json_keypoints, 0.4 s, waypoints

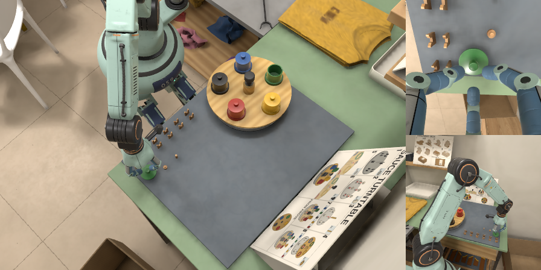R 303 -324 77, 0 0 -100, 89 -46 0, 27, tips 0 -21 146, 18 11 146, -19 11 146. Base. Camera 797 -463 1171, -36 27 -89, 71 70 -7
{"arm": {"points": [303.7, -324.7, 196.6, 282.6, -313.4, 76.7, 324.1, -335.1, 76.5], "thumb": [0.0, -21.3, 146.4], "index": [18.5, 10.8, 146.5], "middle": [-18.6, 10.9, 146.1]}, "base": [0.0, 0.0, 0.000]}

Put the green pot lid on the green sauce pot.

{"arm": {"points": [303.6, -324.6, 182.4, 282.5, -313.5, 62.5, 324.2, -335.3, 62.4], "thumb": [0.0, -22.2, 146.4], "index": [18.9, 11.5, 146.7], "middle": [-19.0, 10.7, 146.3]}, "base": [0.0, -0.1, 0.000]}
